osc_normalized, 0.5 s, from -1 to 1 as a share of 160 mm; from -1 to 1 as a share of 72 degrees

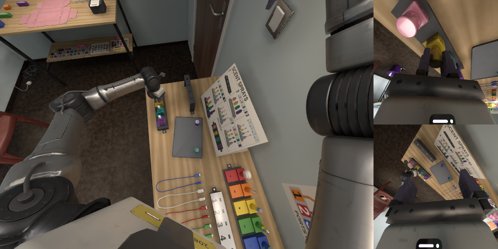R 641 44 591, 22 10 -97, 0 -99 -10, 94. L 531 354 102, 0 0 -100, -19 -98 0, 26. Base. Head 24 69. Camera 211 23 750, 33 15 -93, 40 -91 0

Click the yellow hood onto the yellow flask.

[0.000, 0.000, 0.000, 0.000, 0.000, 0.000, -1.00, 0.001, -0.002, 0.017, -0.001, -0.004, 0.000, 0.14, 0.000, 0.000, 0.000, 0.000, 0.000]
